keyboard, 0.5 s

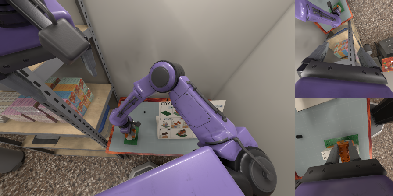R -97 659 243, 26 96 -2, -5 -1 -100, 31. L -168 136 159, -22 96 20, -69 -1 -73, 94. Base. Camera 756, 0 78 63, 100 0 0

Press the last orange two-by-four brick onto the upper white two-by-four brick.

R> f2 x30
